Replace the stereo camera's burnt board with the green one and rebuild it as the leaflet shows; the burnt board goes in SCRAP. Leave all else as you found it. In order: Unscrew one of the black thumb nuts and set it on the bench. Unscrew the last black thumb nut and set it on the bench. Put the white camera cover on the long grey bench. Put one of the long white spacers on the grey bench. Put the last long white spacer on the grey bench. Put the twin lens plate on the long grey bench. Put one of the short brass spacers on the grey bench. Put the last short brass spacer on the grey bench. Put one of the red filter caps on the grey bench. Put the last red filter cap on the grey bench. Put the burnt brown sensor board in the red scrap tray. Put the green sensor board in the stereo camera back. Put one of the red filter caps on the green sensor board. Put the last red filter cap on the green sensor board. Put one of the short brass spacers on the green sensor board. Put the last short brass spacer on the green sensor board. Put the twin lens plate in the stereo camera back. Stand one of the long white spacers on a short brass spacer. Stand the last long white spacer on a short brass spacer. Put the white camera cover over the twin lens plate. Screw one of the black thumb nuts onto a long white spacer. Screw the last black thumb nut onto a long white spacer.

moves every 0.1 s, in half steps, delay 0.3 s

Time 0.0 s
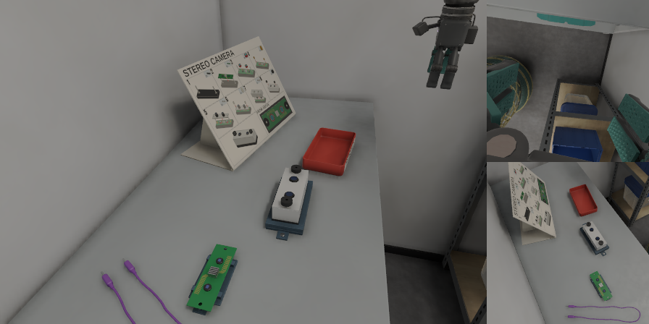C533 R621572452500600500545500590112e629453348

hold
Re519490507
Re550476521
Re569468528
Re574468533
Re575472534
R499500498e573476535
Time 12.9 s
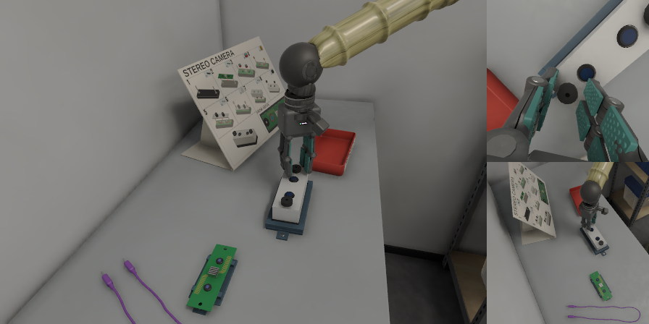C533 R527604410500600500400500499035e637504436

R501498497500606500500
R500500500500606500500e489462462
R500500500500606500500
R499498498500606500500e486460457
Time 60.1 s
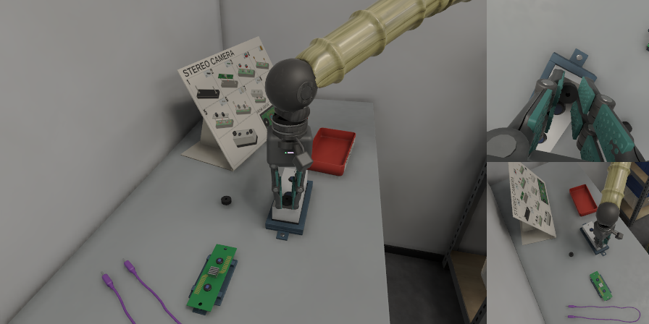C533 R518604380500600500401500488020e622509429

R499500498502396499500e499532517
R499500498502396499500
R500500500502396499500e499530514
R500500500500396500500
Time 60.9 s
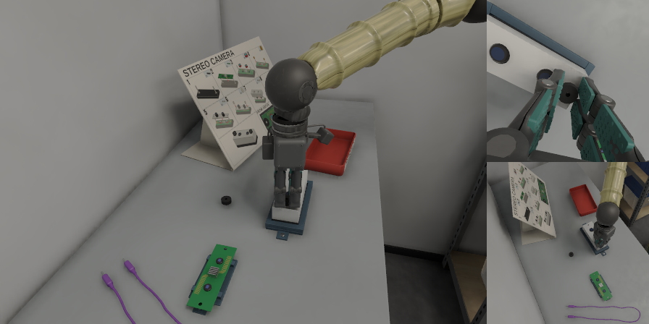C533 R518604380500600500514500401020e622522437

hold
R499500498
R499500498500508500514
R499500498500544500500e501494497
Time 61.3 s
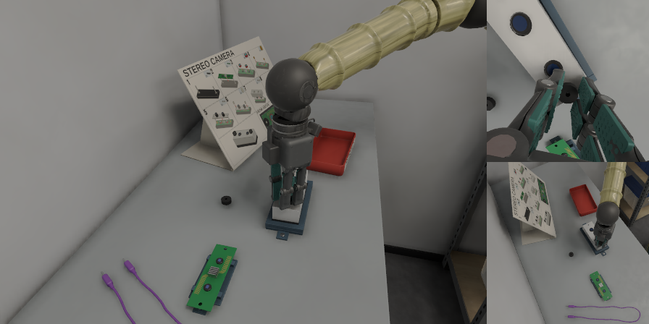C533 R518604380500600500540500408020e623524437

R500500500500582500500
R500500500500600500500e501478490
R502498499500604500500
R499498498500604500500e499472487
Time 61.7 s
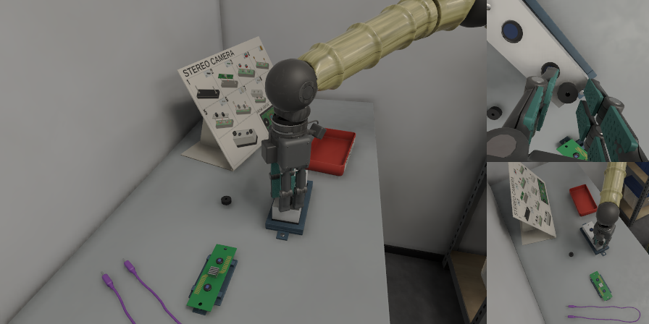C533 R518604380500600500509500400034e622521436

R499498498500604500500
R500500500500604500500e501472486
R502498499500604500500
R502498499500604500500e500468481
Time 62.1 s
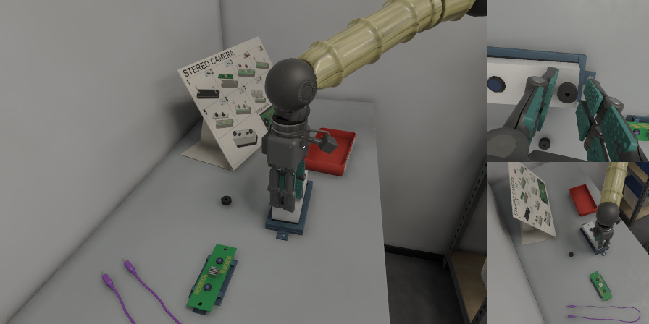C533 R518604380500600500435500424034e622515433

R499498498500602500500
R499500498500602500500e498466478
R500500500500604500500
R500498500500604500500e499464475
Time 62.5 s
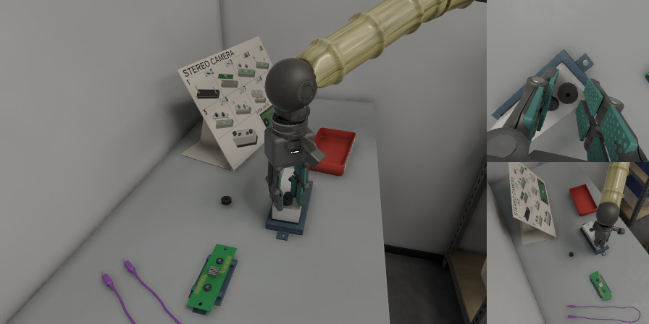C533 R518604380500600500400500493034e622508429

R499498498500604500500
R499500498500604500500e497462469
R502500499500604500500
R502498499500602500500e498460462
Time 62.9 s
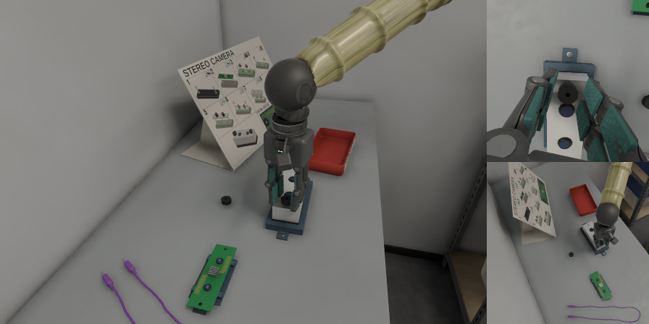C533 R518604380500600500425500566034e621500423

R499498498500602500500
R499500498500604500500e494460455
R500498500500604500500
R502498499500604500500e492460449
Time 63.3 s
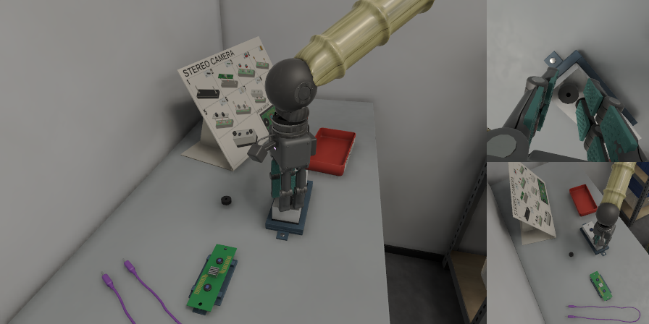C533 R518604380500600500494500600034e620491414

R499498498500602500500
R500500500500602500500e490462441
R500500500500604500500
R500498500500604500500e487466433
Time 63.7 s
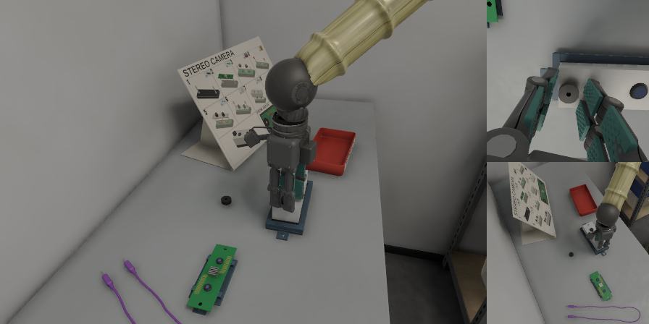C533 R518604380500600500567500574034e619483403

R501498497500602500500
R501498497500602500500e487474428
R500500500500604500500
R500500500500604500500e483480426
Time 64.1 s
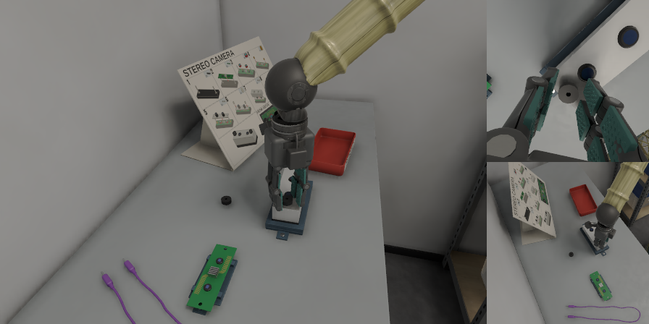C533 R518604380500600500600500504034e616475388

R500500500500602500500
R500500500500602500500
R499500498500604500500e480492421
R499500498500604500500
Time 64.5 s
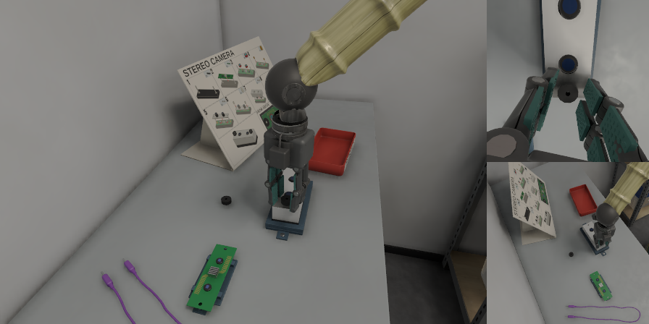C533 R518604380500600500573500432034e612471372

R500500500500596500483
R502500499500562500500e490502452
R502500499500518500500
R503500501500462500500
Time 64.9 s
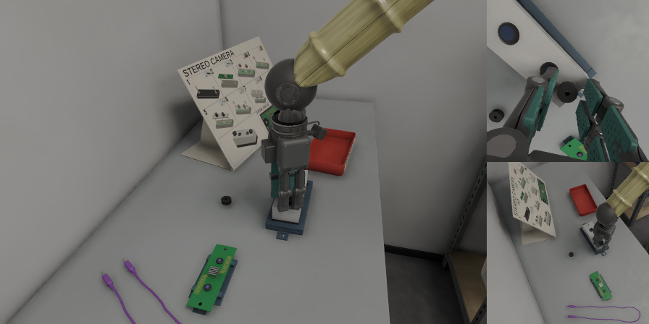C533 R518604380500600500504500400034e608470354

R500500500502418499495e515500563
R500500500502398499500
R500500500500394500500
R499500498500394500500e520510586
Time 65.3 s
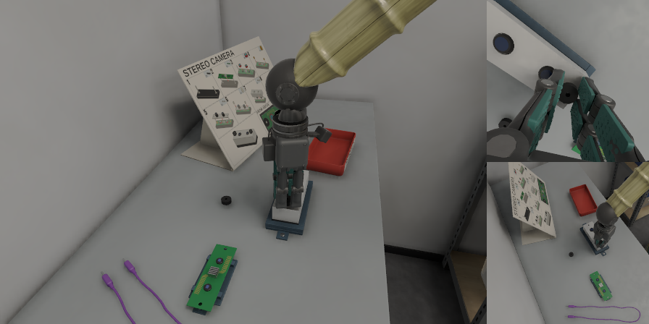C533 R518604380500600500524500403020e609470359

R499500498500396500500
R499500498497396499500
R499500498497396499500e519524585
R500500500497396499500
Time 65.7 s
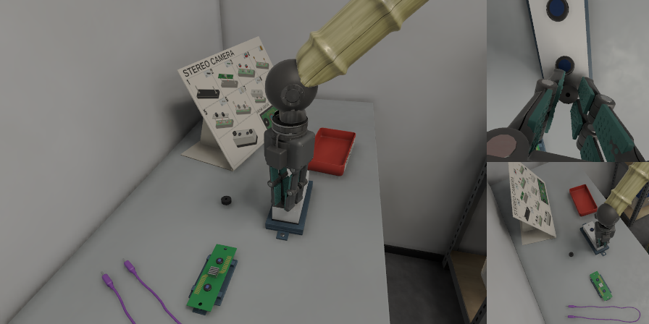C533 R518604380500600501587501450020e613471376

R502500499498396501500e517532581
R501500497500396500500
R499500498500396500500e512538570
R499500498499396498500
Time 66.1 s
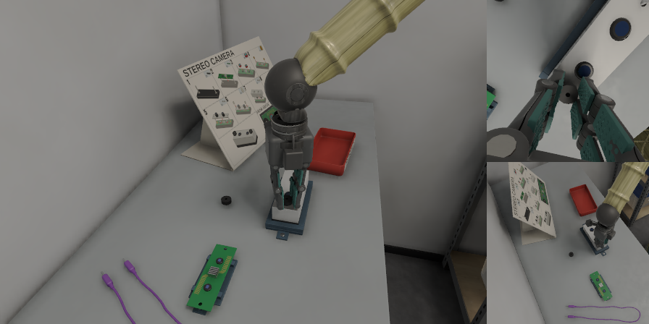C533 R518604380500600500596500528020e617477393

R500500500499396498500e512544565
R500500500500398500500
R499500498500398500500e508544556
R501500497500396500500
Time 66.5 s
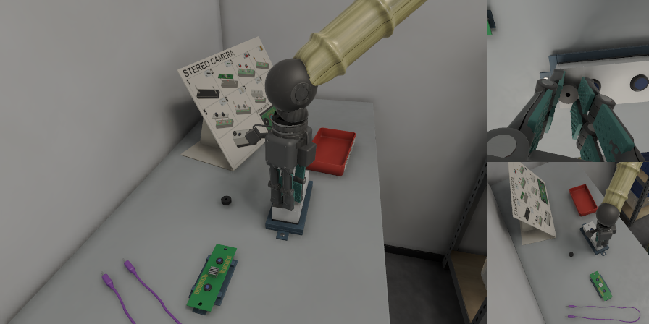C533 R518604380500600500547500588020e619485407

R502500499500396500500
R502500499500396500500e504544542
R499500498502396499500
R500500500500396500500e503542536
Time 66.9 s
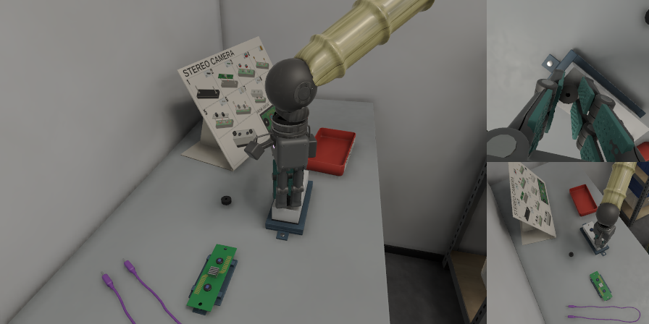C533 R518604380499600500471500596020e621494418

R499500498500396500500
R500500500500396500500e502540529
R499500498500396500500
R500500500500396500500e502540527
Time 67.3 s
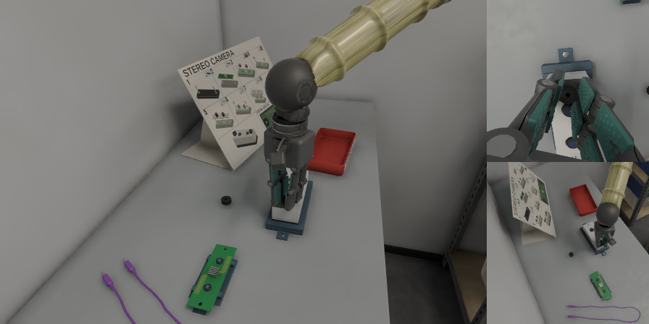C533 R518604380500600500411500546020e622503426

R499500498500396500500
R500500500500396500500e501534521
R502500499500396500500
R502500499500396500500e501532518
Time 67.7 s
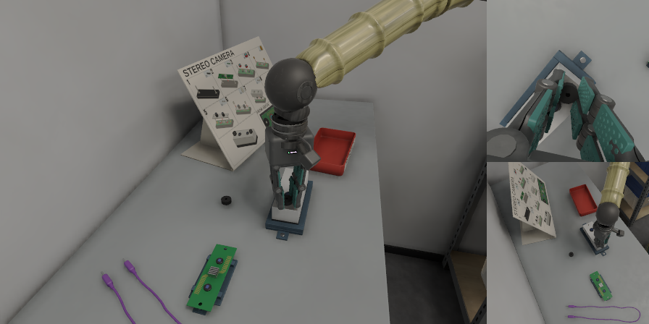C533 R518604380500600500405500469020e622511431

R500500500502396499500
R500500500500396500500e498530513
R501500497500396500500e502530515
R499500498500396500500
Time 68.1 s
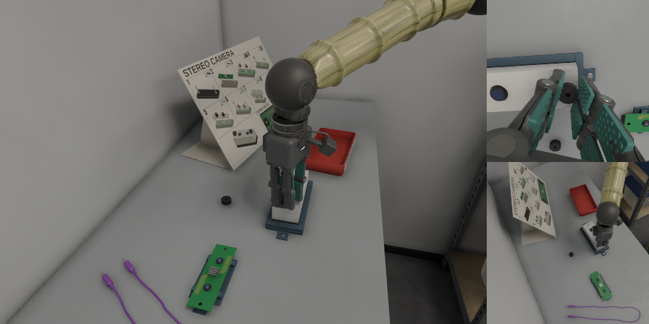C533 R518603380500600500456500410020e622518435

R500500500500402500500e499526510
R502498499500440500500
R500496500500480500500
R500492500
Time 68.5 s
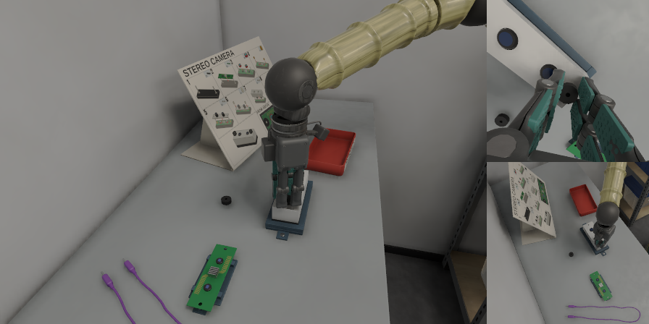C533 R518603380500600500531500405020e622524437

R499490498
hold
hold
hold
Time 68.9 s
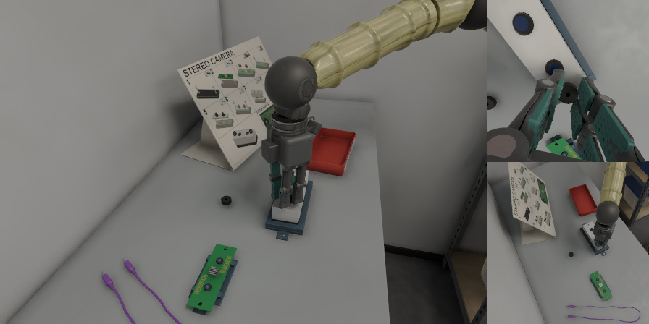C533 R518602380500600500540500408020e623524438

hold
R497490499501508502500
R494486501500520500500
R487490501500546500500e492490491
R478498502500570500500e486490485
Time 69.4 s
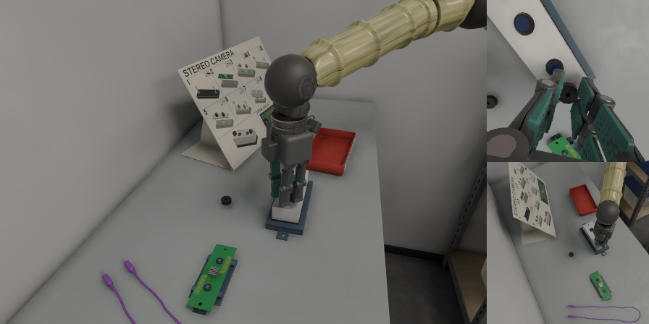C533 R517601380500600500538500407020e623523437

R472506503500586500500e480486479
R470508504500596500500e479484477
R470510504501600502500e478484476
R470510504501600502500e479484473
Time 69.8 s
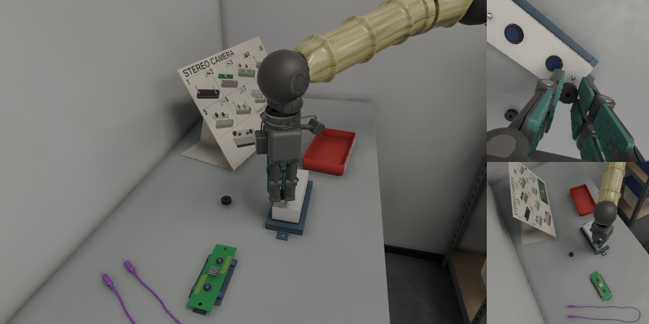C533 R513601381500600500490500401020e620521434

R468510505501602502500e479484473
R468510505498602501500e476484472
R468512505498600501500e475486471
R470512504501600502500e476486468
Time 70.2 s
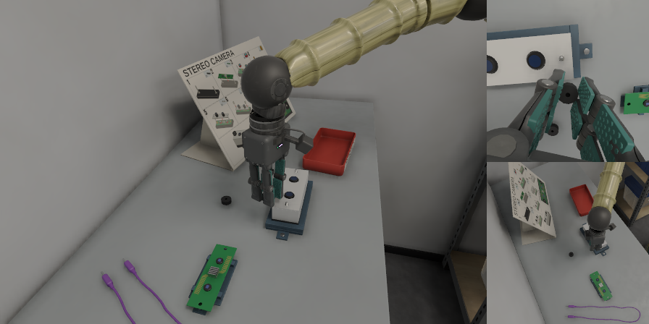C533 R506603382500600500423500436020e615517428

R470510504501602502500e476486468
R468508505500602500500e475486466
R468510505500602500500e474488464
R470512504500602500500e474488464
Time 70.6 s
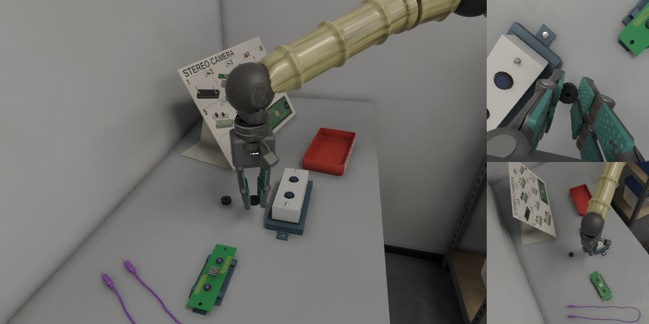C533 R499606383500600500400500508020e609514421

R470510504500600500500e474488462
R468510505501600502500e474490462
R468512505501600502500e474492462
R470510504500600500500e473494460
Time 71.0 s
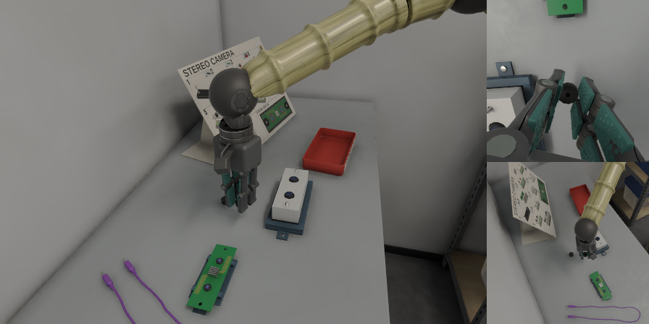C533 R492608384500600500434501575020e603512413

R473512505500592500500e475498463
R476518503501578502500e478500467
R482528501501556502500e481508476
R489534502500536500500
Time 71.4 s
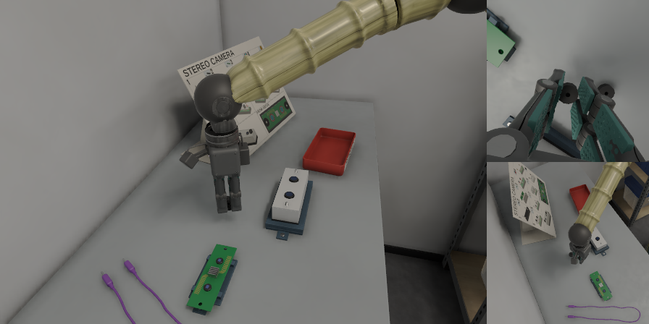C533 R486611386500600500503500600020e597511405

R496530500500518500500
R498520501
hold
hold
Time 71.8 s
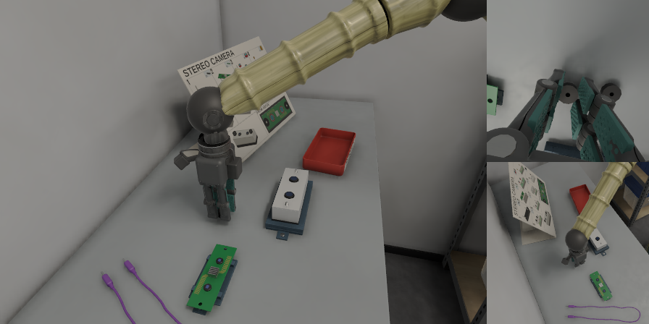C533 R483618386500600500533500594020e594514401

hold
R502500499500500500510
hold
hold
hold
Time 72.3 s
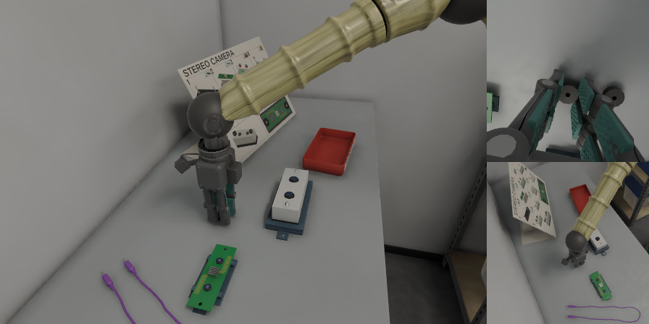C533 R483619386500600500533500594020e593514401

R500494500
R500482500
R504464500500506500500
R514444501500516500500
